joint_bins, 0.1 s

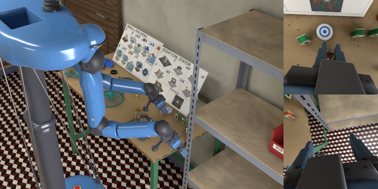R joints 52 -5 111 23 -87 -50, 387 -467 115, 50 0 -87, 0 -100 0, 94. L joints -36 30 49 -16 -53 33, 608 -109 37, 49 -8 -87, -17 -99 -1, 21. Torso joints 758. Base. Camera -591 -1430 1403, 50 65 -57, 79 -61 0

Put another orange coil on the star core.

128 128 128 128 128 128 255 128 126 137 129 122 126 1 128 128 128 128
